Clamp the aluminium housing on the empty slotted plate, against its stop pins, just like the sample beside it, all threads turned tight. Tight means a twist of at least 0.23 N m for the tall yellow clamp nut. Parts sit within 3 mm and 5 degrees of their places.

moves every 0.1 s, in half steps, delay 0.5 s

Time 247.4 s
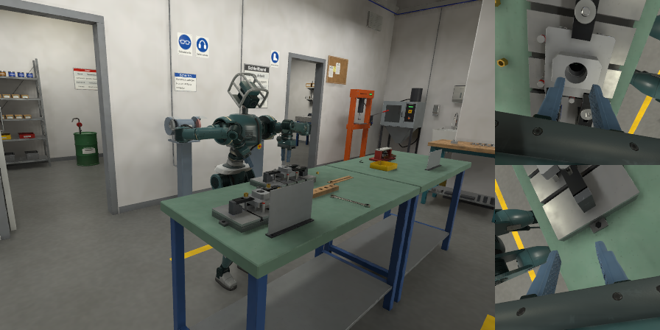C513 R512588639539585535543517411048e419550642 L566591675500600500439500580035e603546739

R538522511520492456500 L562510562502420501500
R538520508517494456500 L560510561500420500500
R530516505514496464500 L562510562501420498500
R521510504509498475500e527508484 L562508562500420500500
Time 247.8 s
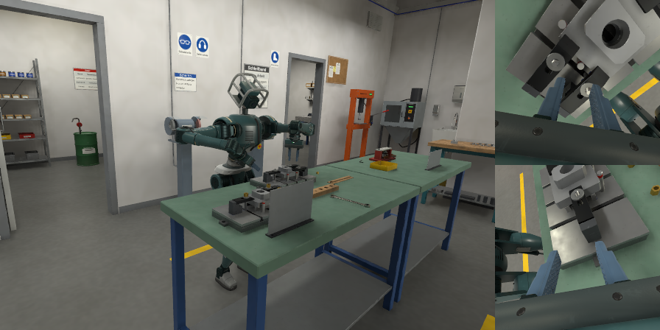C513 R522594641560559554558514420048e420551641 L581593690499600499403500525035e613548755

R511504502504500486500e515500491 L562508562500420500500
L562508562500420500500
L562508562502420501500
R499500502 L560508561502420501500
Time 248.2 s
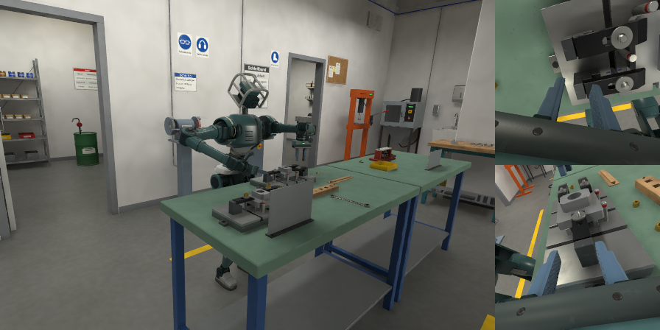C513 R529598643570533563565505424048e426553637 L593595701499600499403499474035e619550771

L563508561500420500500
L563510561500420500500
L560516561500422500500
L557526559500424500500
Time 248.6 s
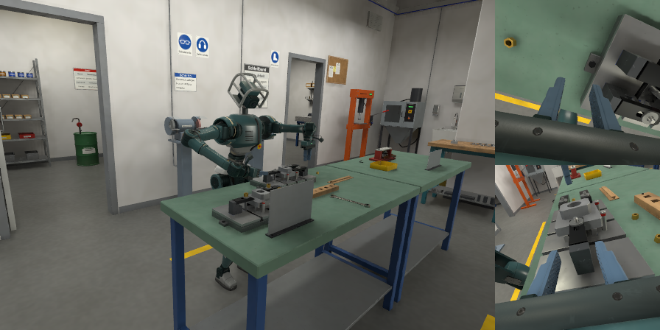C513 R532600644573521565566500425048e430554635 L608597716500600499440499420035e621551787

L549554549500436500500e488506544
L539580535500454500500e490514529
L523582520500474500500
L507564507500490500500
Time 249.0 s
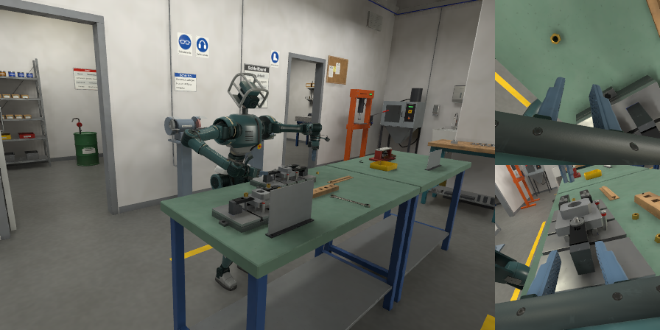C513 R532600644573521565566500425048e430554635 L621599729500600500495500400035e620552802

L502536501
hold
hold
hold
